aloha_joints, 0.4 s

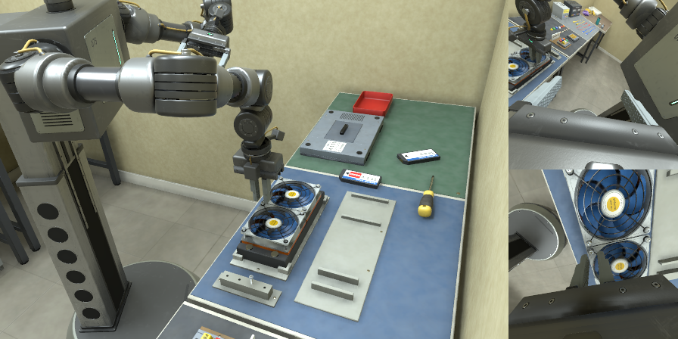R joints 98 29 -115 104 -68 0 -82, 513 -224 95, 3 -1 -100, 91 -41 3, 17. L joints 58 40 -34 133 -64 27 -84, 350 71 336, -28 -88 -38, -95 20 24, 110. Torso joints 756. Base. Camera 553 -1069 717, -5 84 -54, 100 2 -7
[1.004, 0.704, -0.594, 2.317, -1.125, 0.475, -1.465, 1.00, 1.705, 0.508, -2.004, 1.816, -1.184, -0.002, -1.428, 0.15, 0.756, 0.000, 0.000, 0.000]

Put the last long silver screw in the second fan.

[1.003, 0.705, -0.592, 2.318, -1.124, 0.476, -1.465, 1.00, 1.735, 0.717, -2.039, 1.838, -1.187, 0.009, -1.618, 0.15, 0.756, 0.000, 0.000, 0.000]
